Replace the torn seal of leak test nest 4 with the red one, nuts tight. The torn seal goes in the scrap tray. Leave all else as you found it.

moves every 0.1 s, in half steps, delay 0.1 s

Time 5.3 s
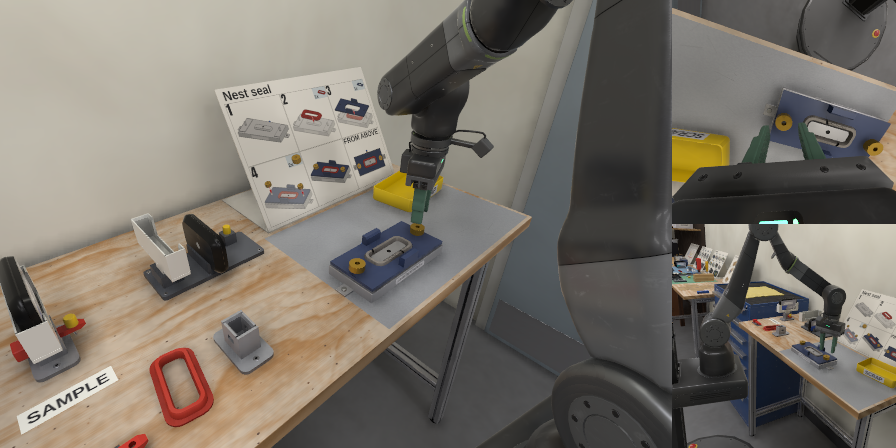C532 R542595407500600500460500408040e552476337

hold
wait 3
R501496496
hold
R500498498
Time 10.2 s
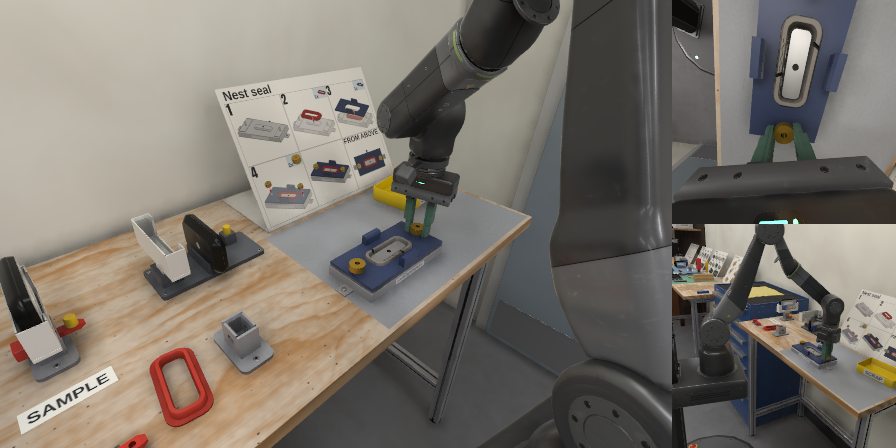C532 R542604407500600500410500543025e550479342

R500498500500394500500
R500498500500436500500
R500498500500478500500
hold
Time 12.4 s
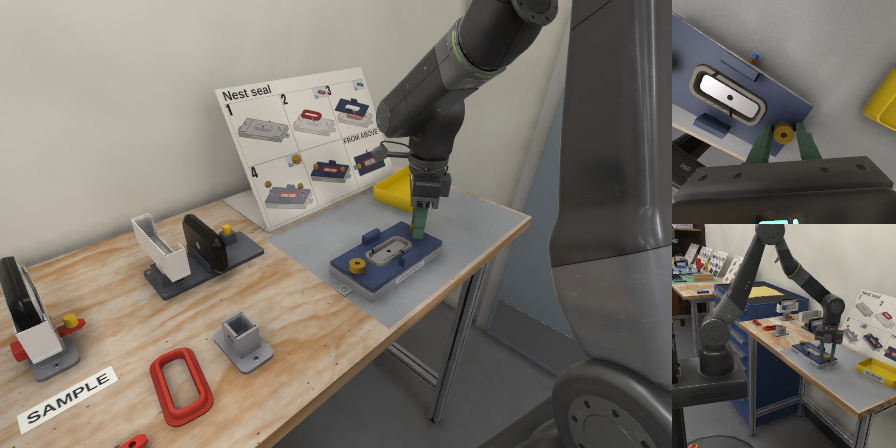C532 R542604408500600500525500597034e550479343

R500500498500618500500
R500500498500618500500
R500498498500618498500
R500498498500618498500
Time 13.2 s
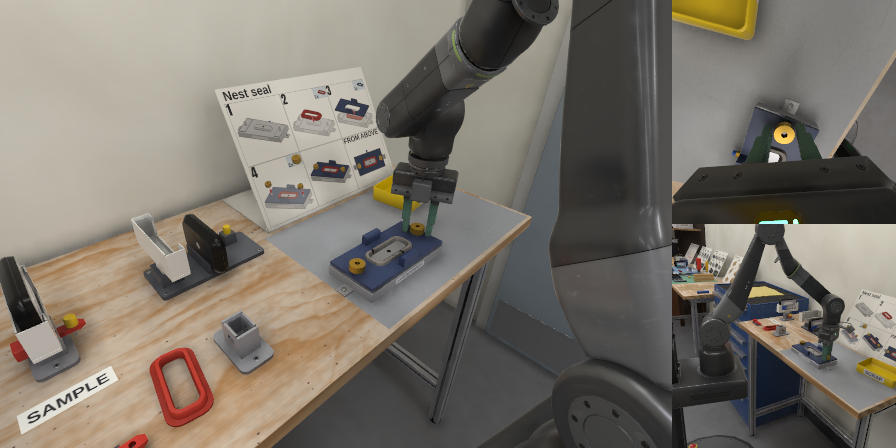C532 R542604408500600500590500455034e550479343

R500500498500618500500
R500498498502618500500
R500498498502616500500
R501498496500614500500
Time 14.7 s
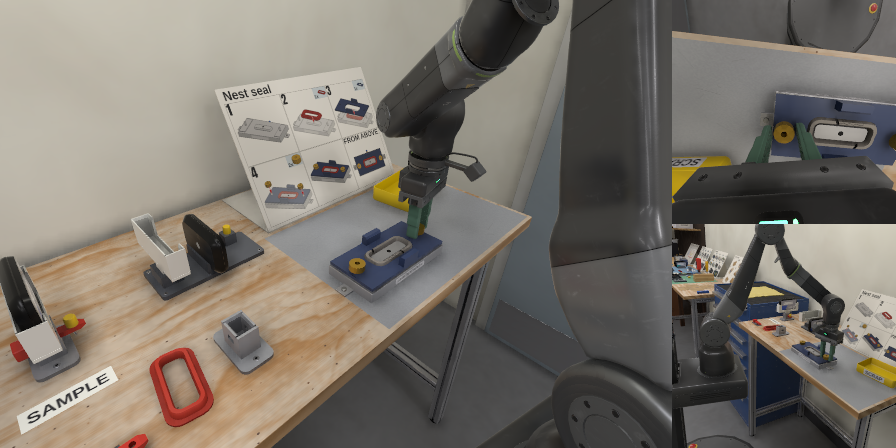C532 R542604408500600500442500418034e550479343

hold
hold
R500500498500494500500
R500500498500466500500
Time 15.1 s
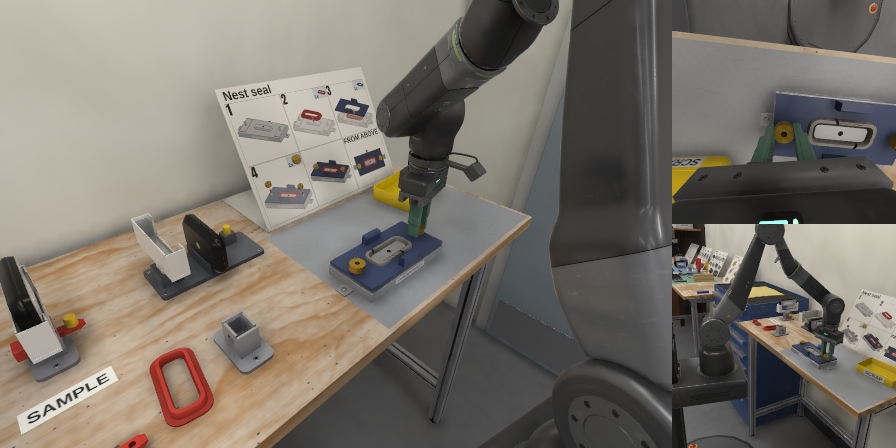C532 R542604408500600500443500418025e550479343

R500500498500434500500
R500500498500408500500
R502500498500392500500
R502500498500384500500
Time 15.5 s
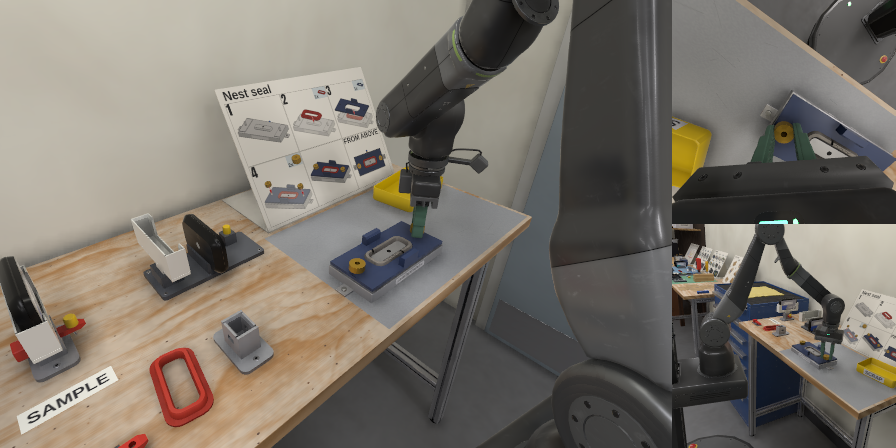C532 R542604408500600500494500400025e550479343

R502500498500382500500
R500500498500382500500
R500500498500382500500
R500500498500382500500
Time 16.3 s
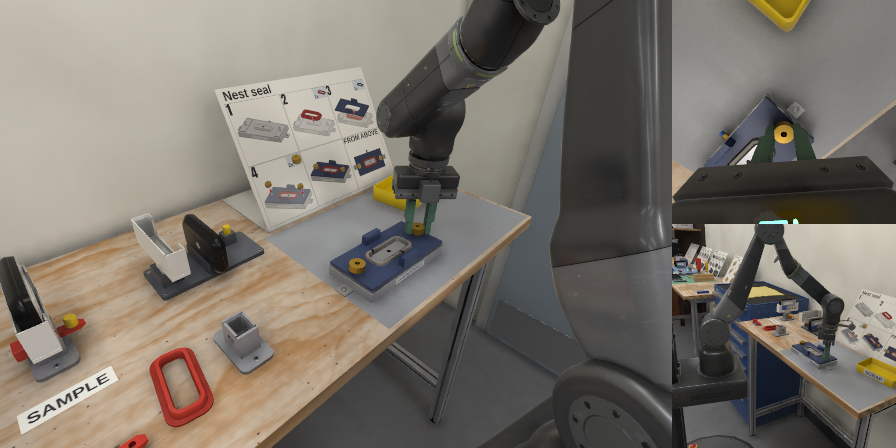C532 R542603407500600500599500515025e550479342

R500500500500382500500
R500500500500382500500
R500500500500382500500
R500500498500382500500
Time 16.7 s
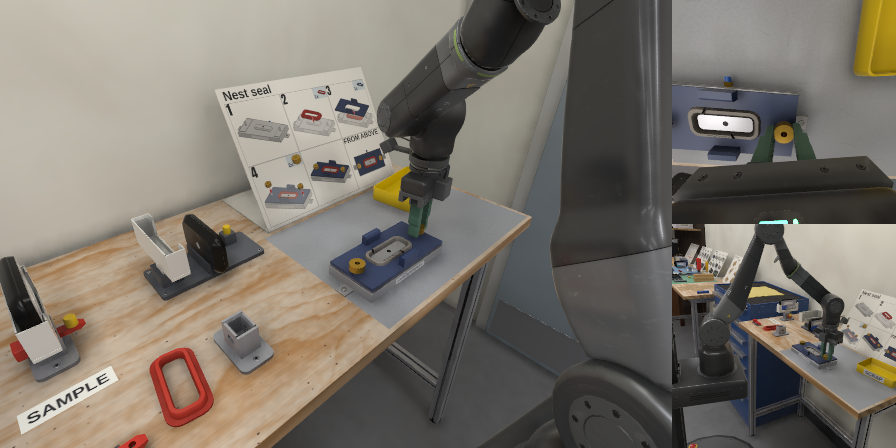C532 R542603407500600500550500587025e550479342

R500500498500382500500
R500500498500384500500
R500500498500384498500
R500500498500382498500
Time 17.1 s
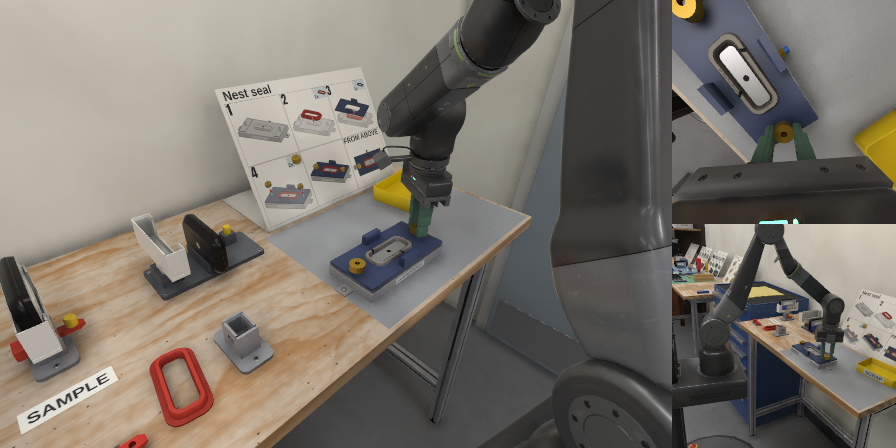C532 R542603408500600500465500594025e550479342

R500500498500382500500
R500500498500382500500
R500500498500384500500
R500500498500400500500
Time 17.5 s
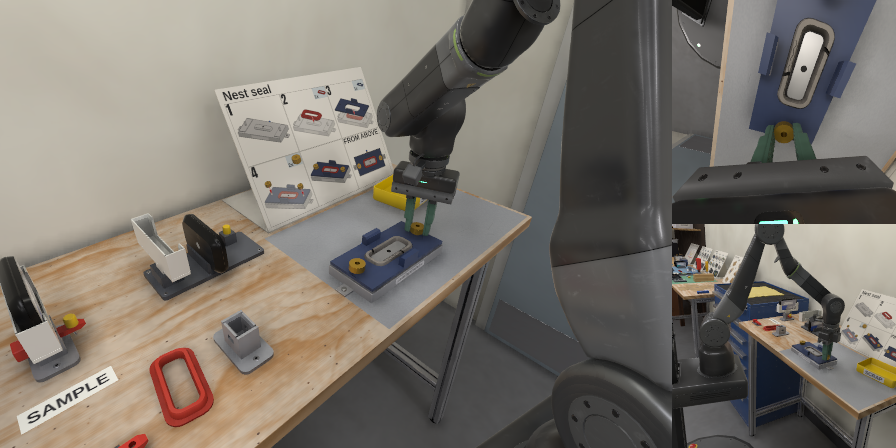C532 R542603408500600500405500531025e550479342

R500500498500420500500
R500500498500454500500
R500500498500484500500
hold
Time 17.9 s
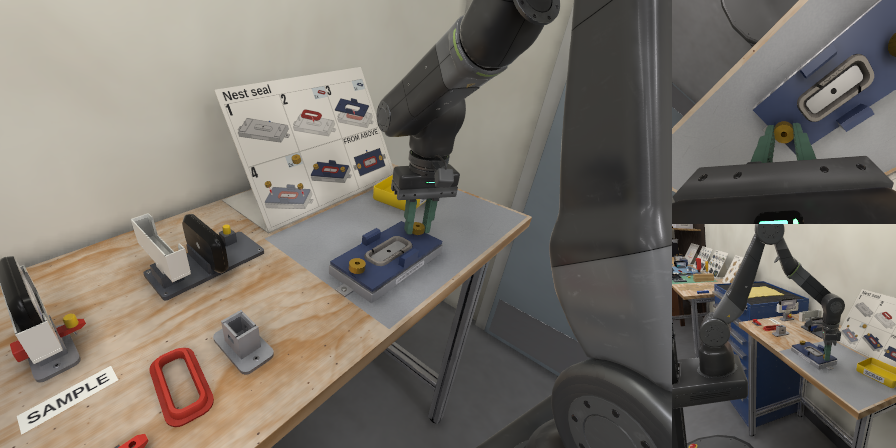C532 R542603408500600500401500483025e550479342

hold
R500500498500500500510
R500500498500500500509
hold
hold
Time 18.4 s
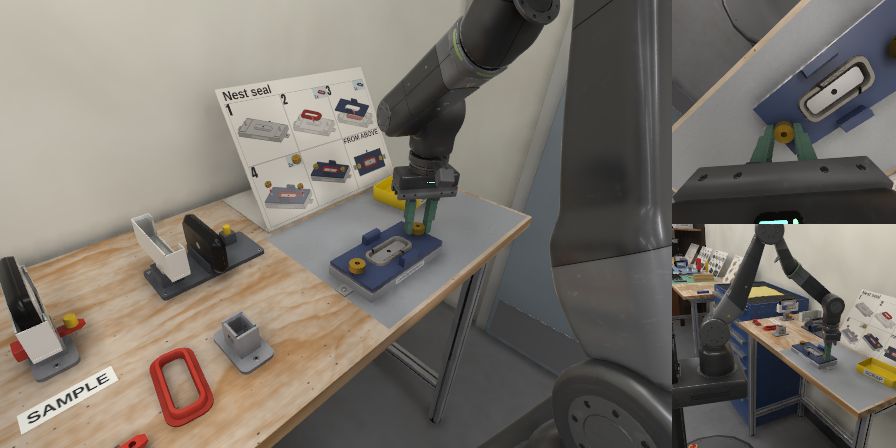C532 R542603408500600500402500482035e550479342

R500498498500506500500
R500498498500534500500
R500498498500564500500
R500498498500592500500
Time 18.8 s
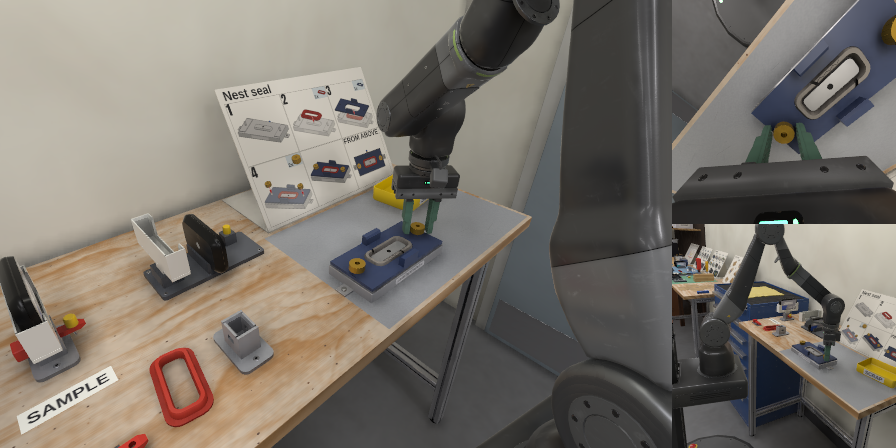C532 R542603408500600500400500500034e550479342

R500498498500610498500
R500498498500616498500
R500500498502616500500
R500500498502618500500
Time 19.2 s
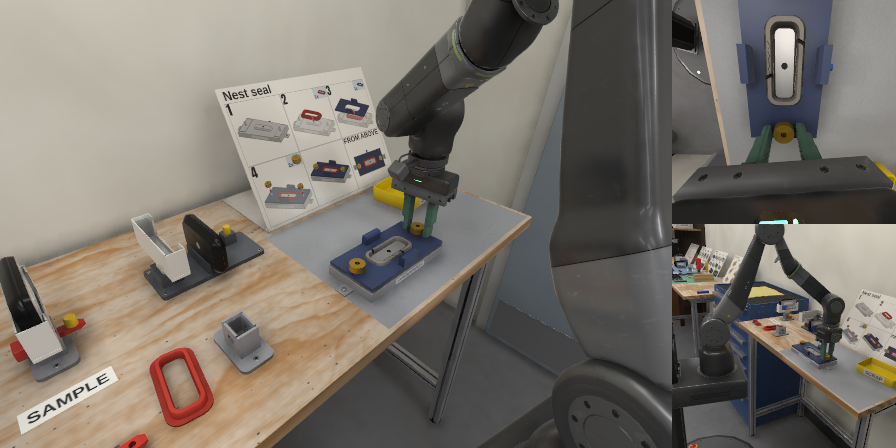C532 R542603408500600500432500573034e550479342

R500498498500618500500
R500498498500618500500
R502498498500618500500
R500498498500616500500
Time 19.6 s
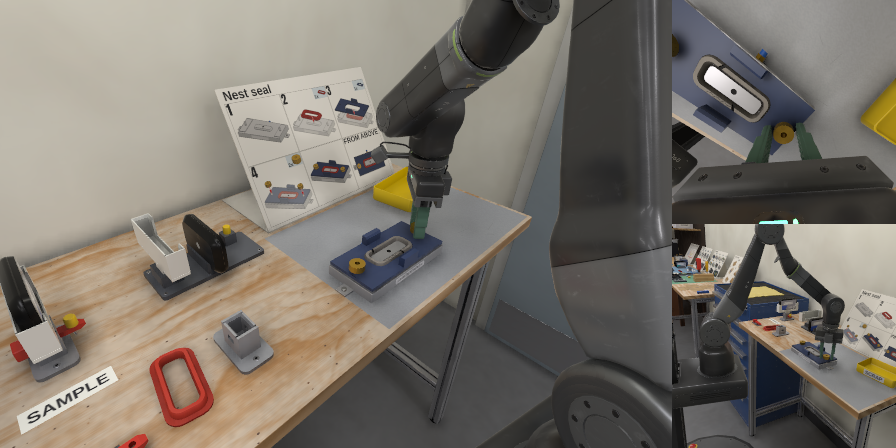C532 R542603408500600500514500599034e550479342

R500500498500616500500
R500500498500618500500
R500498498500618500500
R500498498500618500500
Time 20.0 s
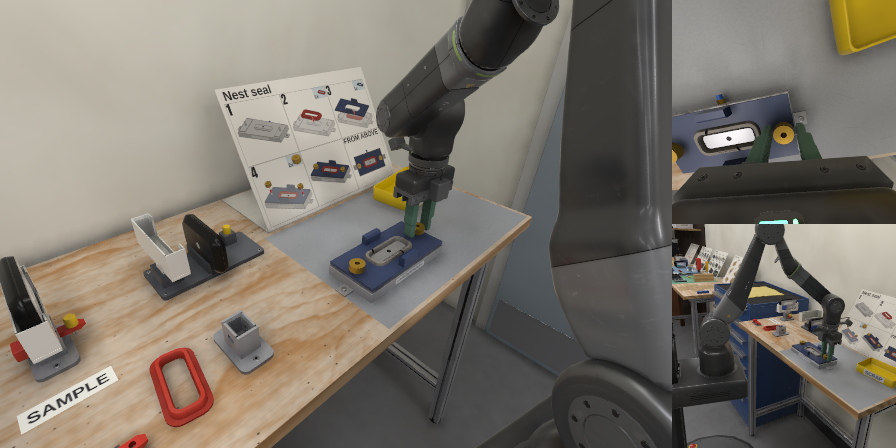C532 R542603408500600500586500551034e550479343

R500498498500618500500
R500500498500616500500
R500500498500616500500
R500498498502618500500
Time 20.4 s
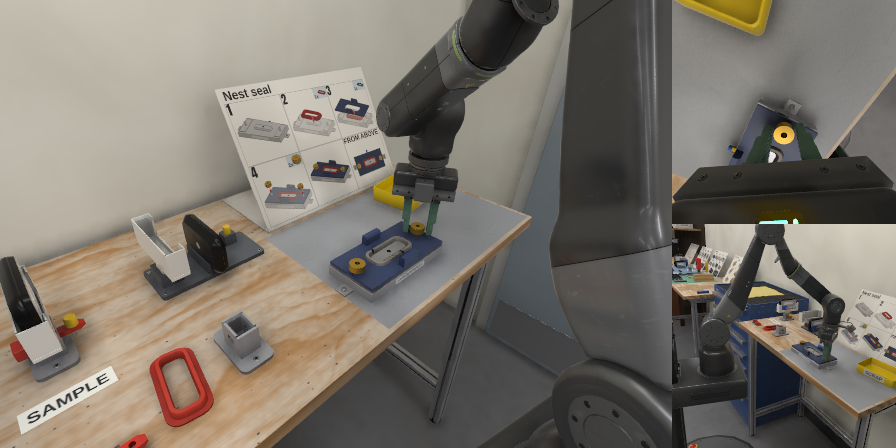C532 R542604408500600499594500466034e550479343

R500498498502618500500
R500498498500618500500
R500498498500618500500
R500498498500616500500
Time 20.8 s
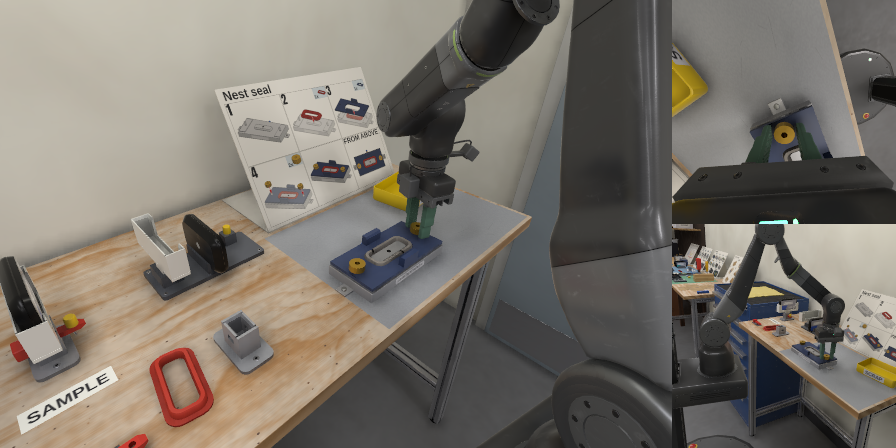C532 R542603408500600500532500405034e550479342

R500498498500614500500
R500500498500602500500
R500500498502580500500
R500498498502546500500
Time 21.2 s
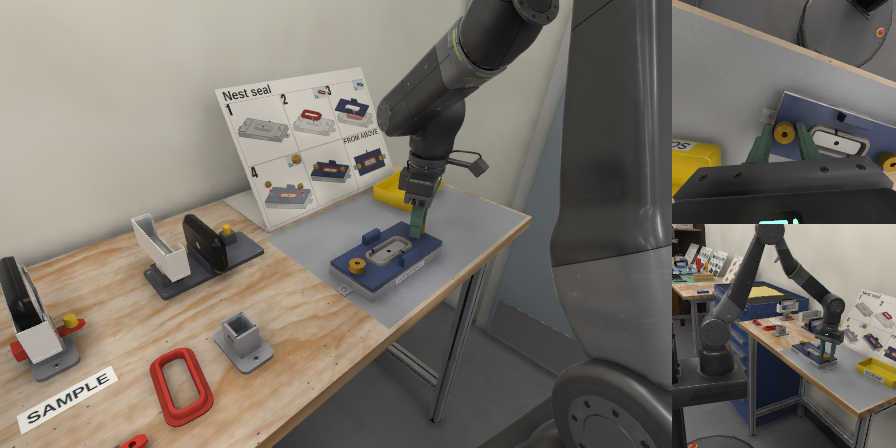C532 R542603408500600500461499408034e550479343

R500498498500516500500
hold
hold
R501498496500498500466
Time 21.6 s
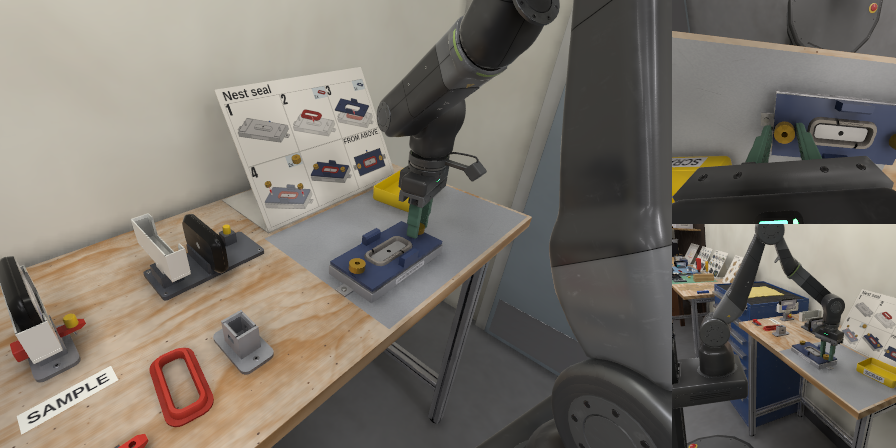C532 R542603408500600500442500418034e550479343

hold
R500498498
hold
R500498500500496500500
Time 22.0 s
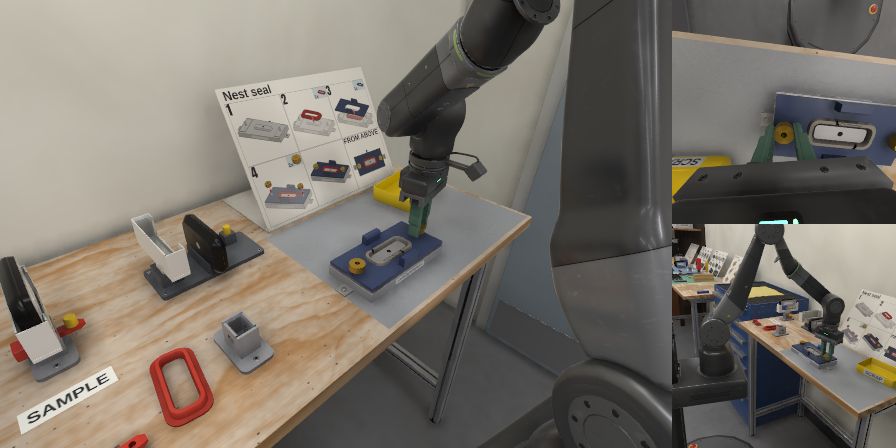C532 R542603407500600500443500418025e550479342

R500498500500468500500
R500498498500434500500
R500498498500408500500
R500498498500390500500
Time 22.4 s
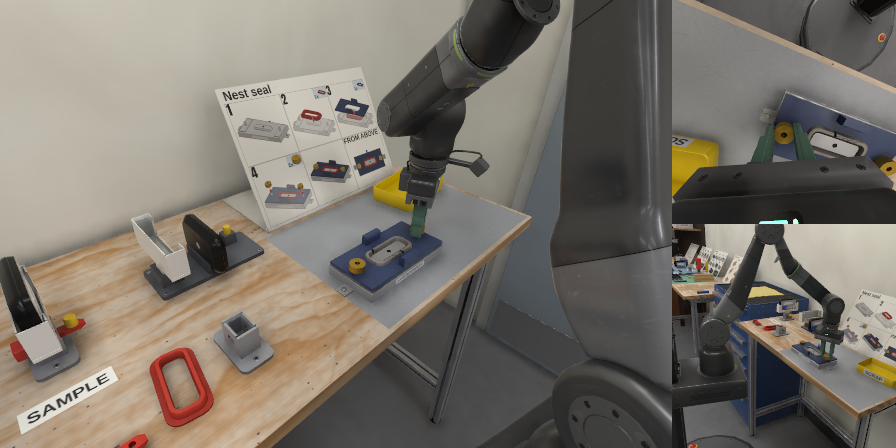C532 R542603407500600500465500406025e550479342

R500498498500384500500
R500498498500384500500
R500498498500382500500
R500498498500382500500
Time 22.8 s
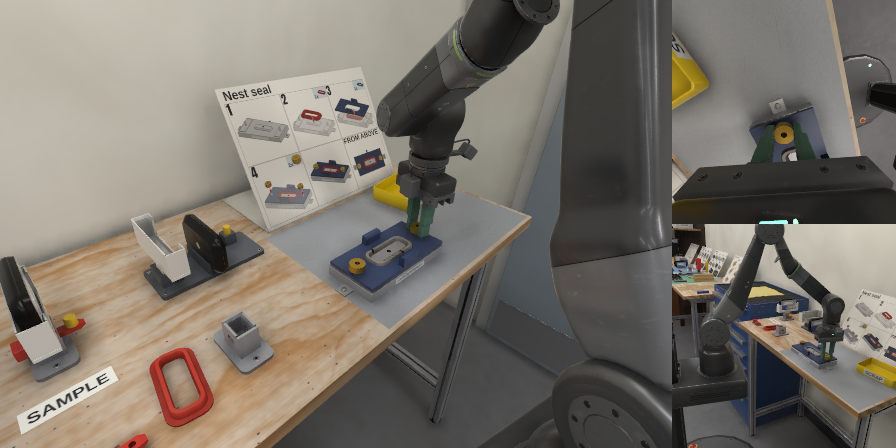C532 R542603408500600500557500418025e550479342

R500498498500382500500
R500498498500382500500
R500498498500382500500
R500498498500382500500
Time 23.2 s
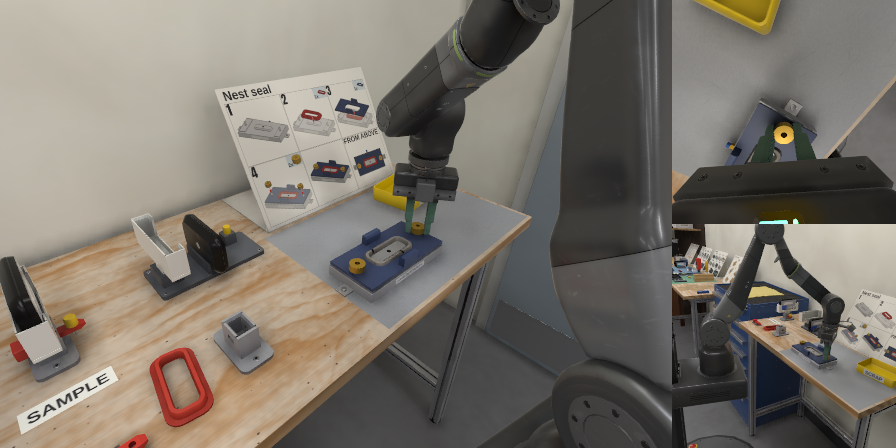C532 R542603408500600500598500482025e550479342

R500498498500384500500
R500498498500384500500
R500498498500382500500
R500498498500382500500
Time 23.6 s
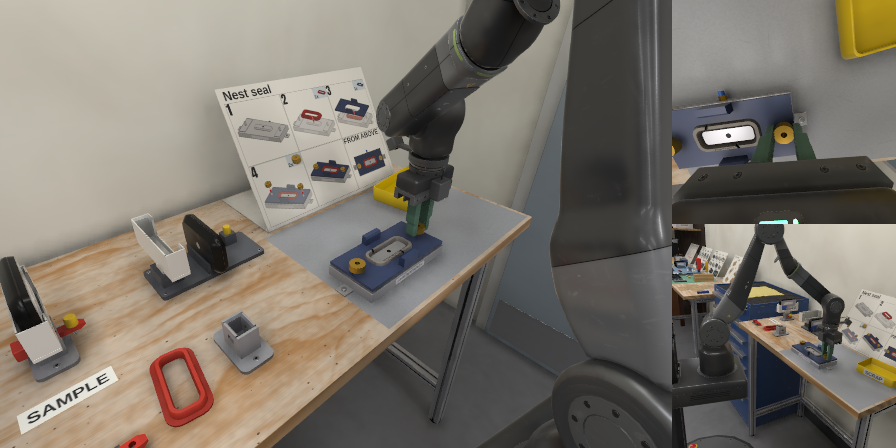C532 R542603408500600500568500573025e550479342

R500498498500382500500
R502498498500382500500
R502498498500382500500
R502498498500382500500
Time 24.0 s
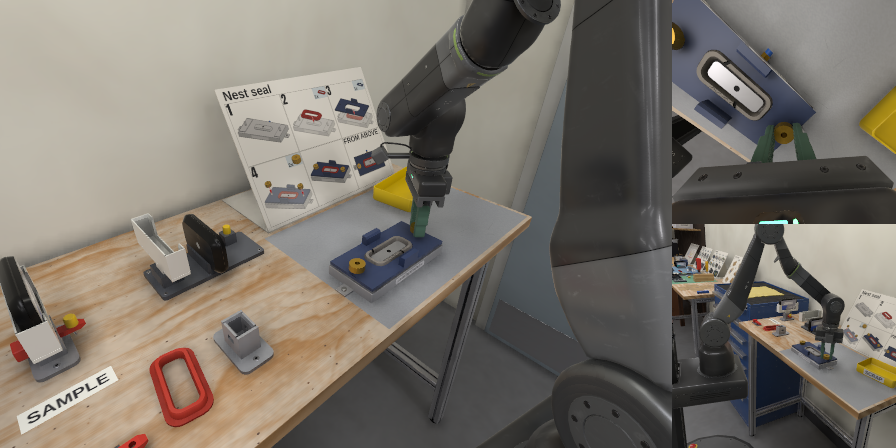C532 R542603408500600500497500600025e550479342

R500498498500382500500
R500498498500384498500
R500498498500384498500
R500498498500384500500
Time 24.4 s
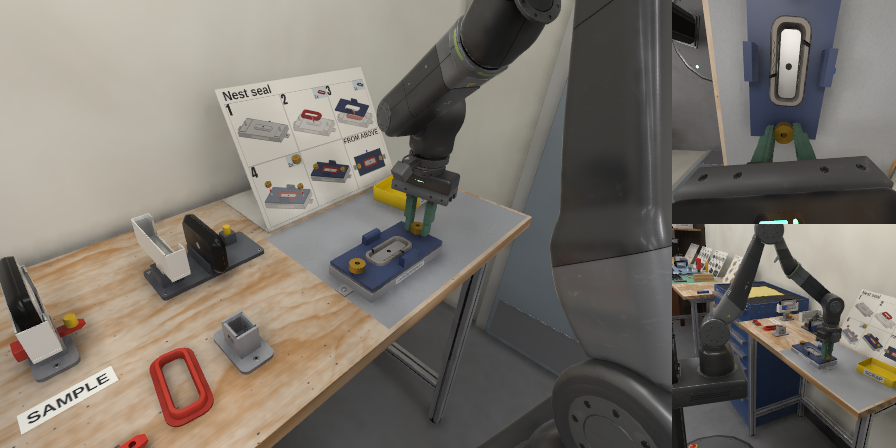C532 R542603407500600500414500551025e550479342

R502498498500398500500
R500498498500420498500
R500498498500454500500
R500498498500484500500
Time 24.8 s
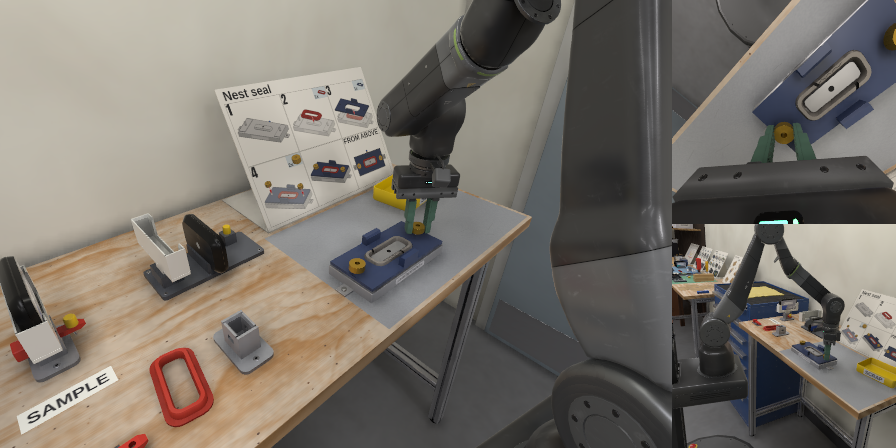C532 R542603407500600500401500489025e550479342

hold
hold
R500498498500500500510
R500498498500500500509
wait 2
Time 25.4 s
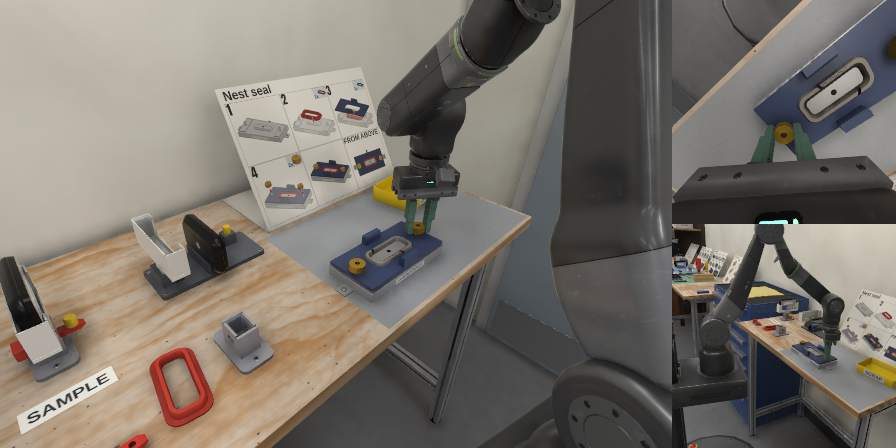C532 R542603407500600500402500482025e550479342

hold
hold
R500500498500522500500
R500500498500558500500
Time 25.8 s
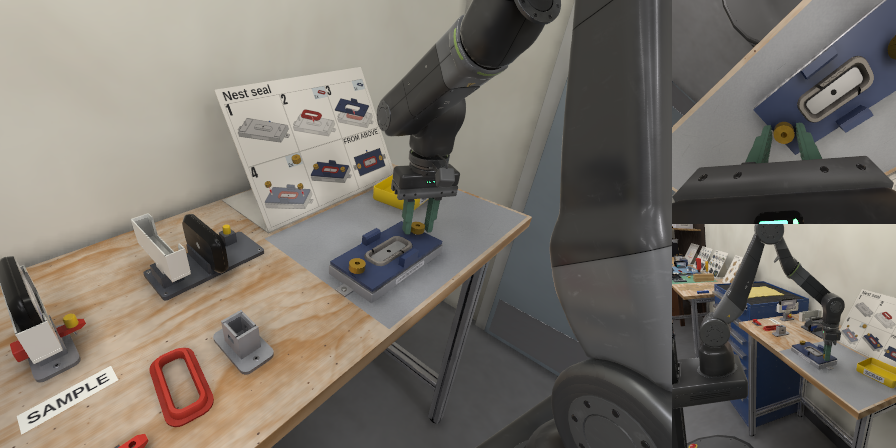C532 R542603407500600500401500484034e550479342

R500498498500588500500
R500498498500608498500
R500498498500616498500
R500500498500616500500
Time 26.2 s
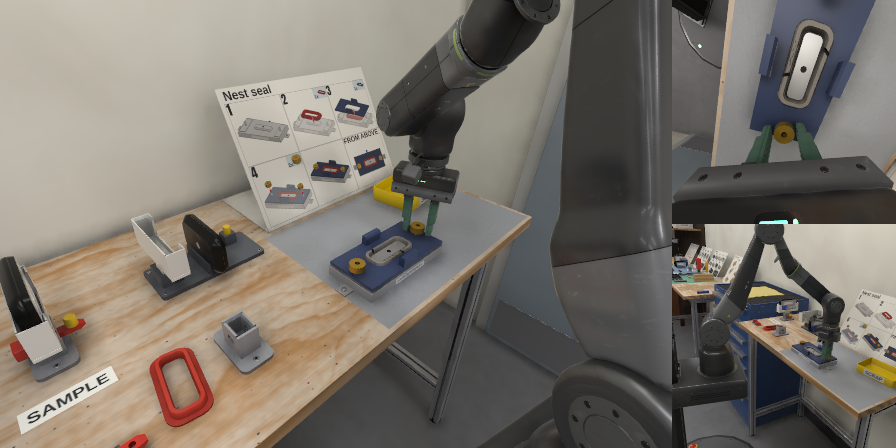C532 R542603407500600500414500551034e550479342

R500498498502616500500
R500498498502618500500
R500498498500618500500
R502500498500618500500
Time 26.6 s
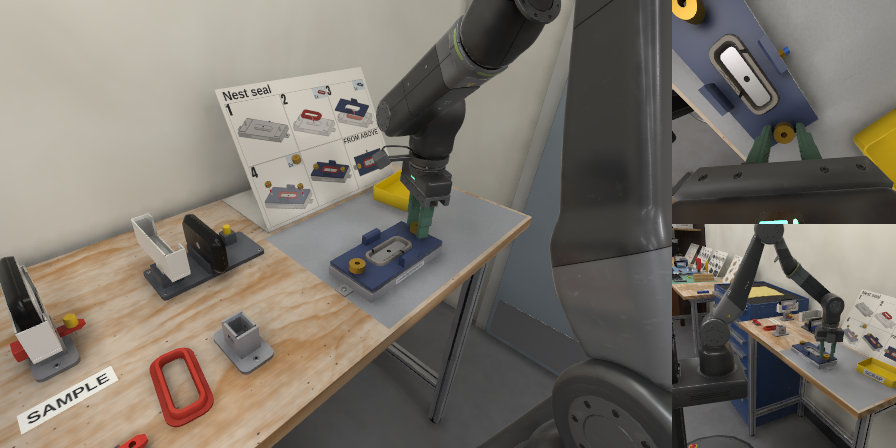C532 R542603407500600500486500599034e550479342

R500500498500618500500
R500498498500618500500
R500498498500616500500
R500498498500616500500
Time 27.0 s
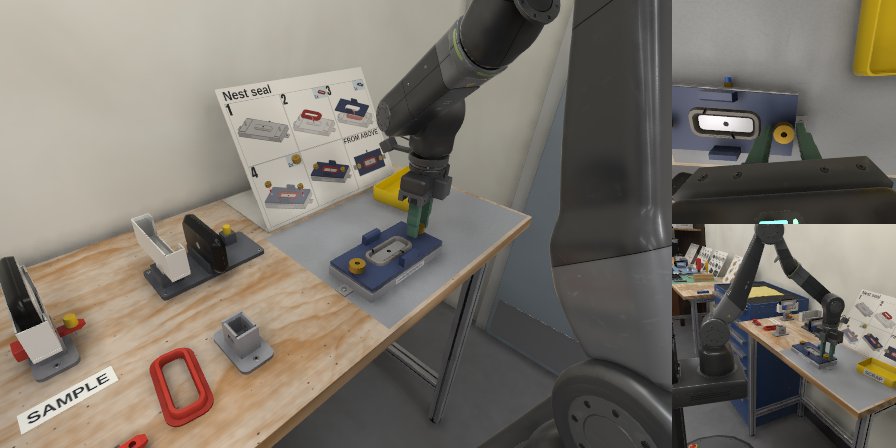C532 R542603408500600500568500573034e550479342

R500498498500618500500
R500500498500618500500
R500500498500618500500
R500498498500618500500
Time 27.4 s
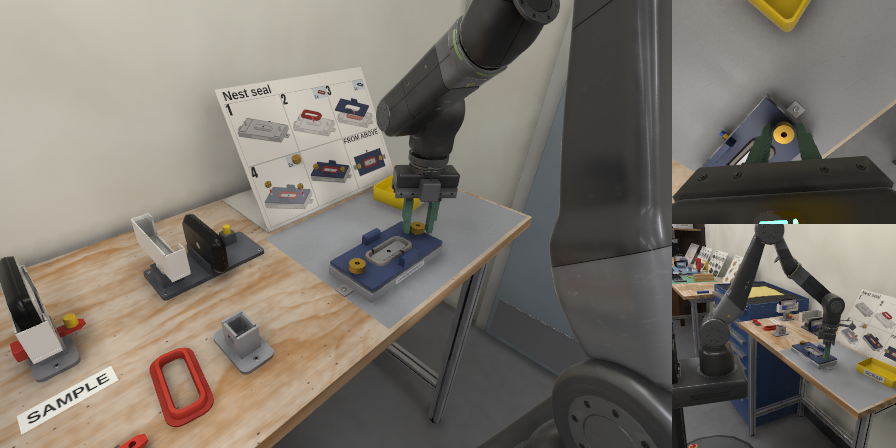C532 R542603407500600500600500493034e550479342

R500498498502618500500
R500498498502616500500
R500498498500610500500
R500498498500602500500
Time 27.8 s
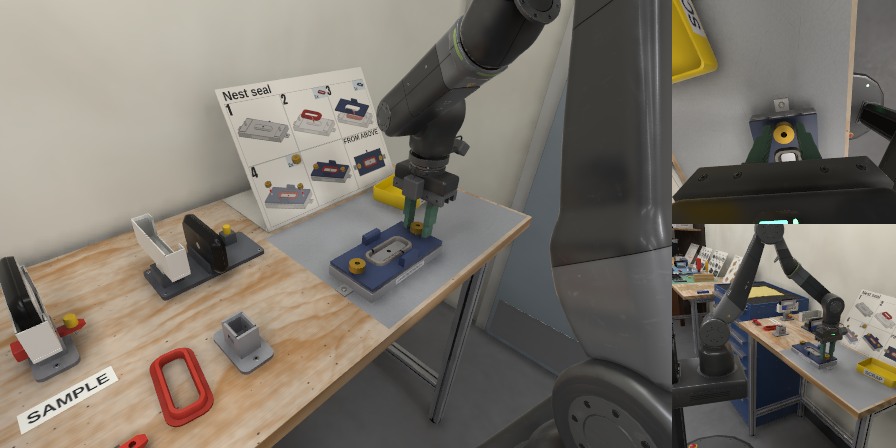C532 R542603407500600500558500418034e550479342

R500500498500574500500
R500500498500534500500
hold
R500498498
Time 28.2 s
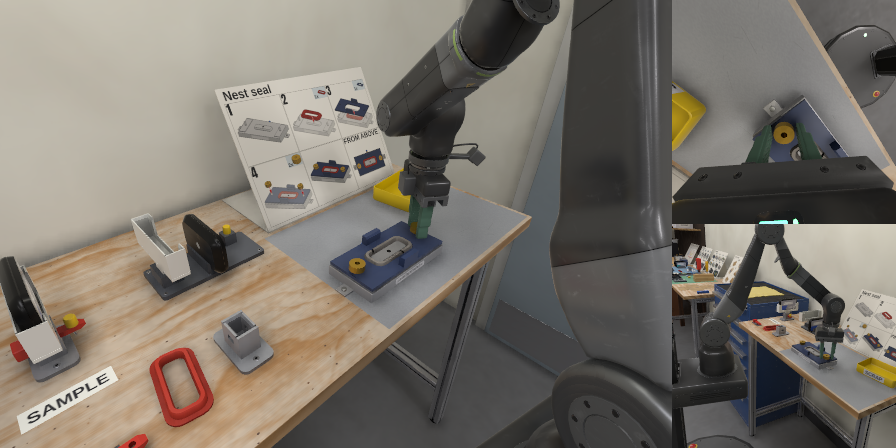C532 R542603408500600500517500402034e550479342

hold
R500498498502500500466
hold
R500498498500500500500
hold
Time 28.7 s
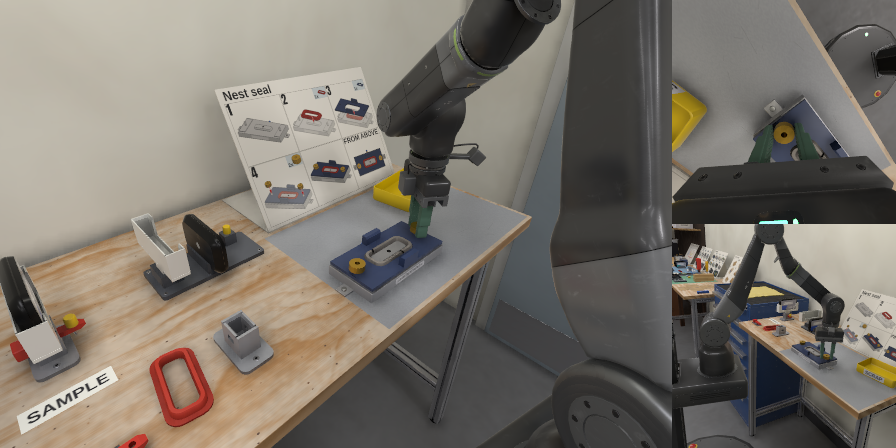C532 R542603408500600500517500402025e550479342

hold
hold
R500498498500478500500
R500498498500442500500
R500498498500412500500
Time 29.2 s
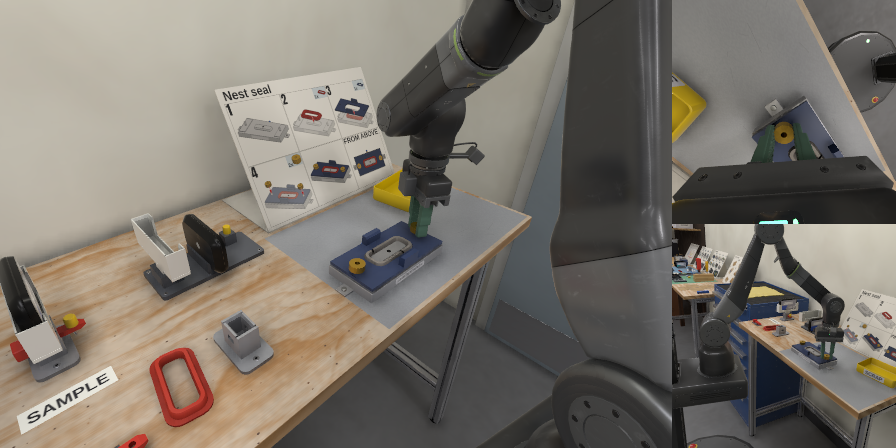C532 R542603408500600500530500405025e550479342

R500498498500394500500
R500498498500384500500
R500498498500382500500
R500498498500382500500
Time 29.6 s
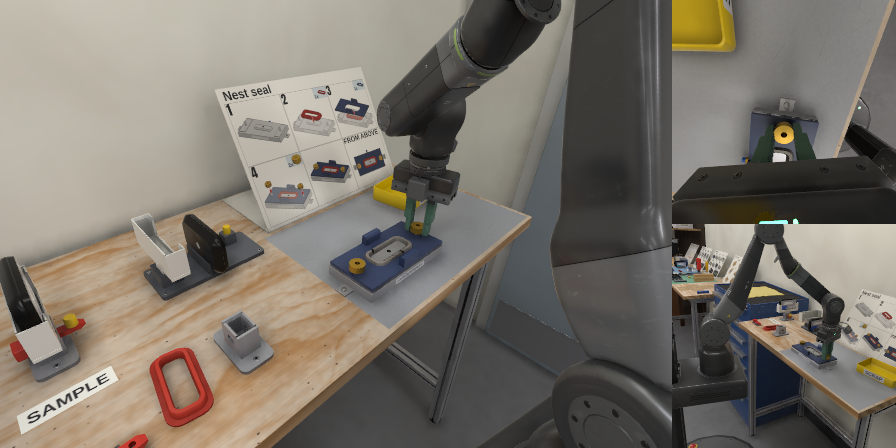C532 R542603408500600500590500456025e550479342

R500498498500382500500
R500498498500382500500
R500498498500384500500
R500498498500384500500
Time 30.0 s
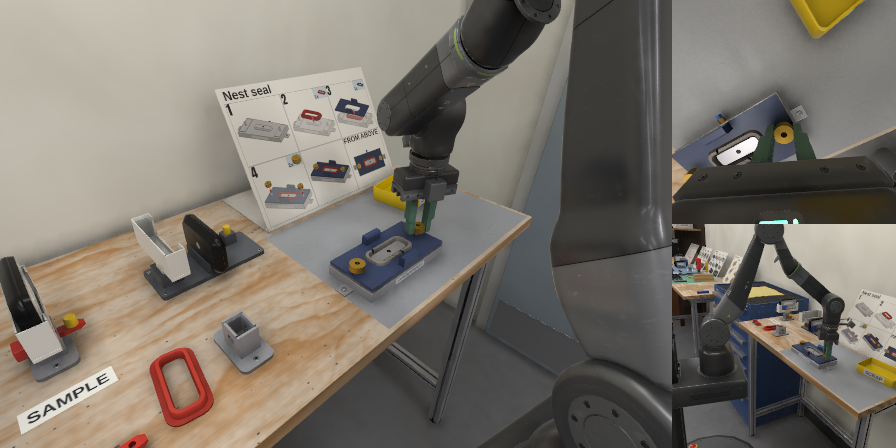C532 R542603408500600500591500542025e550479342

R500498498500382500500
R500498498500382500500
R500498498500382500500
R500498498500382500500
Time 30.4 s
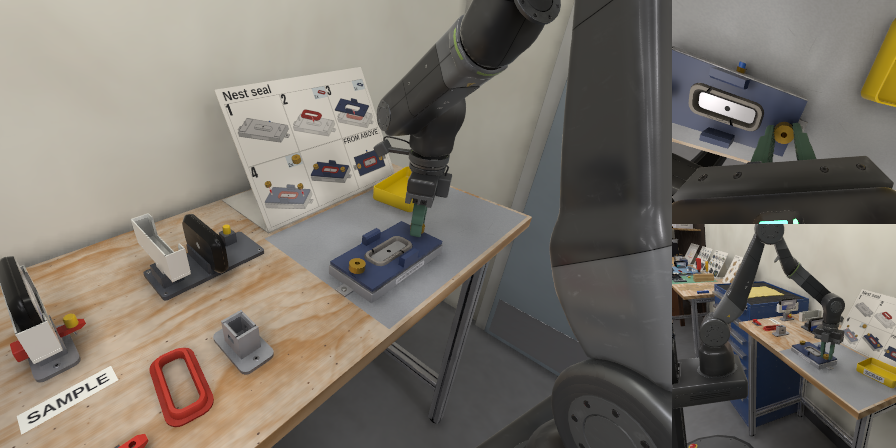C532 R542603408500600500524500597025e550479342

R500498498500382500500
R500498498500382500500
R500498498500382500500
R500498498500382500500
